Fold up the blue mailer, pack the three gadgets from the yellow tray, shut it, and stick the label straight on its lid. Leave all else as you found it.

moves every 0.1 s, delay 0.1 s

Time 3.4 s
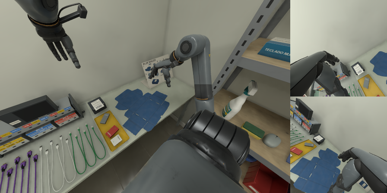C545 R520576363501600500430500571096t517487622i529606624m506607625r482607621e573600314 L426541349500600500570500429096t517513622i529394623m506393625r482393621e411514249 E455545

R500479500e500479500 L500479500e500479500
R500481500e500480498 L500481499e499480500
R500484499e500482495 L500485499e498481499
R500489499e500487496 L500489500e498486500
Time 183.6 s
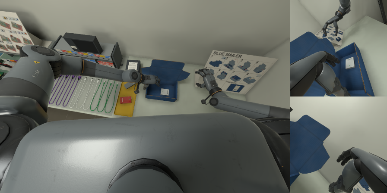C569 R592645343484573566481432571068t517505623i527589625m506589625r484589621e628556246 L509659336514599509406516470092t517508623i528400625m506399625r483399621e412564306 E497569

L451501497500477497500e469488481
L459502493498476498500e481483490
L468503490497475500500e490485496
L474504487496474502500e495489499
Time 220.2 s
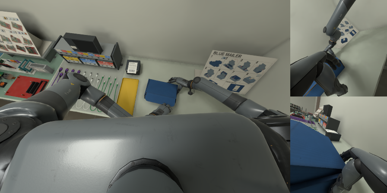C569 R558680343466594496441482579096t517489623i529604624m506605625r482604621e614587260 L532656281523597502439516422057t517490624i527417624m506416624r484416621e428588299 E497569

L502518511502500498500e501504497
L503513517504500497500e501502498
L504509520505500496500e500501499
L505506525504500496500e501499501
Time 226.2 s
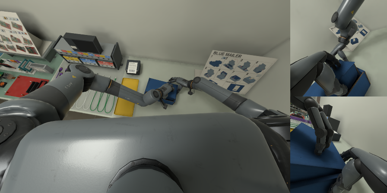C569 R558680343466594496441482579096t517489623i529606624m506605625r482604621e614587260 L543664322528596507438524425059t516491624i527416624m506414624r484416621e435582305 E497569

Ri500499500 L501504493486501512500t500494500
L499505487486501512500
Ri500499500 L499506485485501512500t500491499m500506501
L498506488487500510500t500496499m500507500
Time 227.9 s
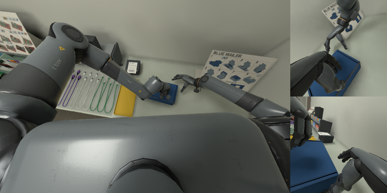C569 R565668342463593498449482584096t517489623i529605624m506605625r482604621e620576255 L531654317504597478437485424028t516476624i526431625m506432625r485430621e438552317 E497569

R508498468510478495500 L462483506i500502500
R508501468510478494500 L471487505t501493498i500504499m500503499e476481495
R509502468510479494500 L486494502t501500500i500499500m500501500
R508505472509481495500e501498487 Lt501495499i500503499m500502499
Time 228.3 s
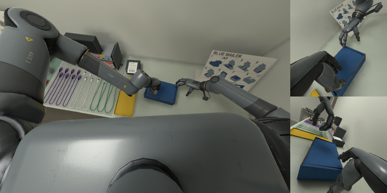C569 R570666329471596502424476561096t517489623i529603625m506605625r482604621e622575245 L515647320504597478437485424024t517474623i525433624m506433625r486433621e424544315 E497569

R505512481506487497500e499504494 Lt500502501i500499501m500499500
R503517491503493498500 Lt500499500i500501500m500500499
R501518497 Lt499502501i500499501m500499501
R500513500
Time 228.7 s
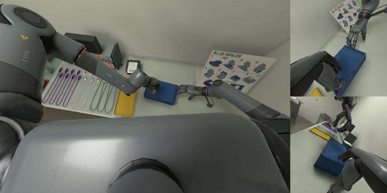C569 R572670320476597506413476542096t517489623i529603625m506605625r482604621e621576241 L514646320504597477437485424021t517472623i525434625m506434624r486433621e423543315 E497569

R500506500
hold
R500503499m500499500
hold
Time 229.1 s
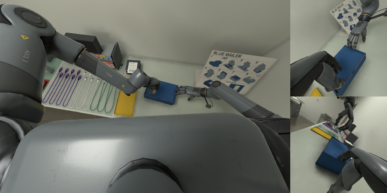C569 R573673321475597506412475541096t517489623i529603624m506606624r482605621e620579242 L514647320504597477437485424023t517473624i525434625m506434625r486433621e424543315 E497569

Rm500498501
hold
R500504500m500497501
R500506500
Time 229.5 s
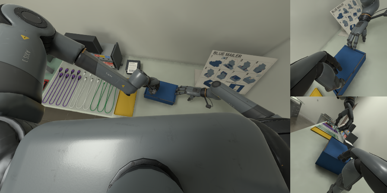C569 R573673320475597507413475541096t517489623i529603624m506606624r482605621e620579241 L514647320504597477437485424023t517473624i525434625m506434625r486433621e424543315 E497569

R500507499
Rr500499500
hold
Ri500501500m500496502
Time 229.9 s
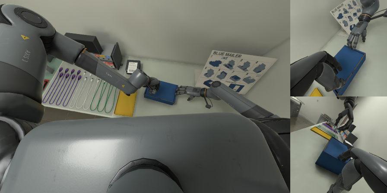C569 R573673321474596507413474541096t517489623i529604624m506606624r482605621e619580242 L514647320504597477437485424023t517473624i525434625m506434625r486433621e424543315 E497569

Rr500499500
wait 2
R500507500 L500501500499501500500
Ri500499500m500495502 L501502498498502499500
R500508499 L503504494496504498500e497504499
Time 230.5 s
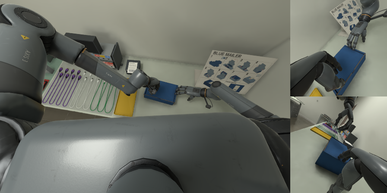C569 R573674321474596508413473541096t517489623i529605624m506605624r482604621e619580242 L514647320504597477436484424023t517473624i525434625m506434625r486433621e424543315 E497569

L504506490494507497500e495509498
Ri500499501 L506506487492509496500e496511498
L509506484491511493500e495515497
Ri500498501 L512505481490512489500e494518496
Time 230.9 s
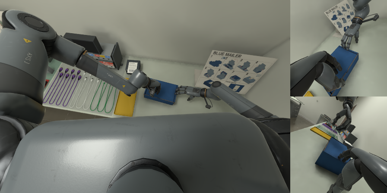C569 R572674321474596508413473541096t517489623i529605624m506606624r482604621e619580242 L516648315505595468429481432023t517473624i525434625m506434625r486433621e423546315 E497569

L514501481490512486500e491521494
Rm500494502 L516498483491512482500e489523492
R501508499 L518495487494511477500e490525491
L519491493497508473500e490526489
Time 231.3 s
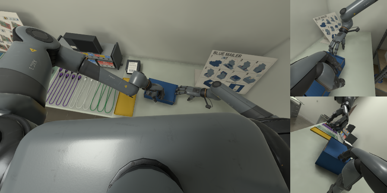C569 R572673321474596508413473541096t517489623i529605624m506606624r482604621e619580241 L523649306517587453415489449023t517473624i525434625m506434625r486433621e419555312 E497569

Ri500498501 L518488500500504470500e489527487
Rm500494503 L516485509504499468500e488528485
Ri500497501 L512485519509492467500e488529483
R501508499m500493503 L505486529513485469500e488528481
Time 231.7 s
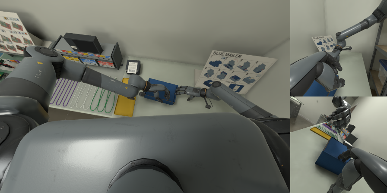C569 R572674321473596508413472541096t517489623i529605624m506605624r482604621e619581242 L532643305549573451415527455023t517473624i525434625m506434625r486433621e415566307 E497569

Rm500493502 L497489537516479472500e489527480
L487494544518473477500e490526479
Rm500493502 L477499549519467483500e490525478
L466505550519463489500e491523477
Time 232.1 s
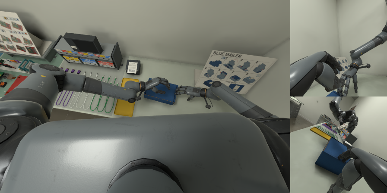C569 R572673321473596508413472541096t517489623i529604624m506605625r482604621e619581242 L532637321584552486450568447023t517473624i525434625m506434625r486433621e411577299 E497569

Rm500493502 L456512547518461495500e492522477
Rr500500501 L448518542515460501500e493519478
L442523535512461507500e493517479
L440524527509462510500e495515480
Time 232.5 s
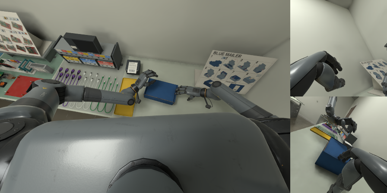C569 R572673321473596508413472541096t517489623i529604624m506605625r482604621e619581242 L513641343579540547487585450023t517473624i525434625m506434625r486433621e407586290 E497569

L441525518506465512500e496513481
L445524510503469513500e496511483
L452522504502474513500e497509486
Rm500492502r500500499 L460518501500479512500e498507489
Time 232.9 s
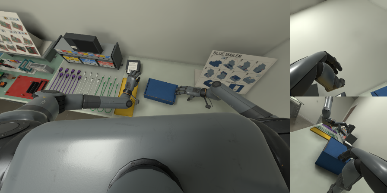C569 R572673321473596508413472541096t517489623i529604624m506605625r482604622e619581242 L486651353537543582497589455023t517473624i525434625m506434625r486433621e405592282 E497569

L469514499499484510500e498505491
L480509499499489506500e499503494
L491505500500495503500
L498501501
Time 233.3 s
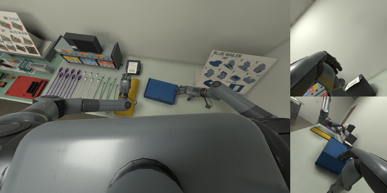C569 R572673321473596508413472541096t517489623i529604624m506605625r482604621e619581242 L471658352510547588496588453023t517473624i525434625m506434625r486433621e404594277 E497569

hold
Rm500492501 L501500501499500500500
hold
L502505506t500499500i500501500m500501500r500501500
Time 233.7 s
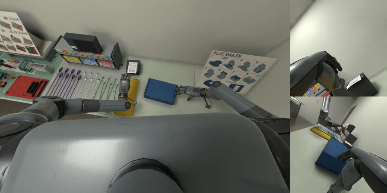C569 R572673321473596508413472541096t517489623i529604624m506605624r482604621e619581242 L470658352508547588496588453023t517473624i525434625m506434625r486433621e404594277 E497569

Rm500491502 L504517515500499500500
Rr500500501 L505527524
R502509499 L506529531
L506523534499499501500
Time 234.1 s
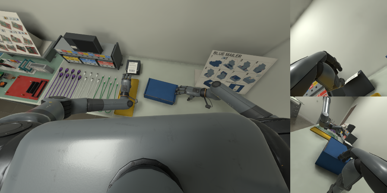C569 R572674321473596508413473541096t517489623i529604624m506605624r482605621e619581242 L471664358507547588496588453021t517472624i525434625m506435625r486434621e411598279 E497569

L504513531e526505512
L502506526e519500511
Rm500491503r500499500 L502503523e515500509
L502502518
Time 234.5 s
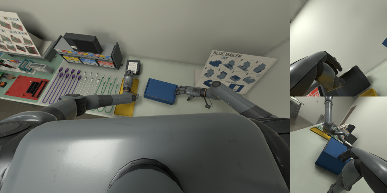C569 R572674321473596508413472541096t517489623i529604624m506605624r482605621e619581242 L472671371506547588496588453021t517472624i525434625m506435625r486434621e422601283 E497569

L501501510
L501501503
Rr500499500
Rm500490502
Ri500497501
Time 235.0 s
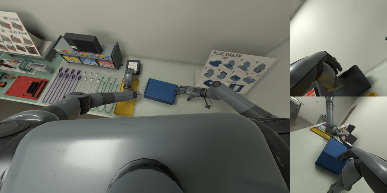C569 R572674321473596508413472541096t517489623i529604624m506605625r482604621e619581242 L473671375506547588496588453021t517472624i525434625m506435625r486434621e425601285 E497569

hold
L501501502
L501502502
hold
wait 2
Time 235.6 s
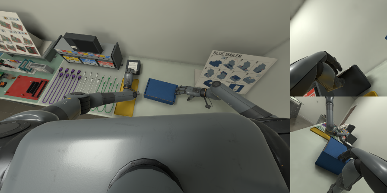C569 R572673321473596508413472541096t517489623i529604624m506605624r482604621e619581242 L473671375506547588496588453021t517472624i525434625m506435625r486434621e426601284 E497569

Lt500495500i499506500m500505500r500505500
Lt500494500m500506500r501506500
Li499506500m500506500
Lt500495500i499507500m500506500r501506500
Lt500495500i499506500m500506500r501506500
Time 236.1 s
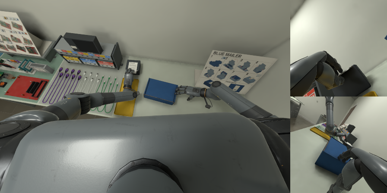C569 R572673321473596508413472541096t517489623i529604624m506605624r482604621e619581242 L473671375506547588496588453010t517467624i525441625m506441625r486440621e426601284 E497569

Lt500495499i499507499m500506499r501506500
Rr500500499 Lt500498500i500503499m500502499r501506499
Lt501496498i500505498m500503498r501506499
Lt501493498i499507498m500504498
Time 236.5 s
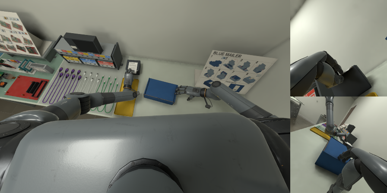C569 R572674321473596508413472541096t517489623i529604624m506605624r482604621e619581242 L473671376506547588496588453004t517464624i524444625m506443626r487447621e426601285 E497569

Ri500498500 Lt501490497i499508497
Rr500500501 Li499508497m500505498
Lt501494498i499509497
Ri500498501 Li499509497
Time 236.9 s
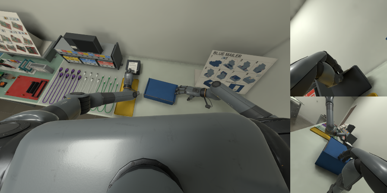C569 R572674321473596508413472541096t517489623i529604624m506605624r482604621e619581242 L473671376506547588496588453000t517459623i524444625m506444625r487451620e426601285 E497569

Rm500490503
hold
hold
hold
Rm500490502 L501494503
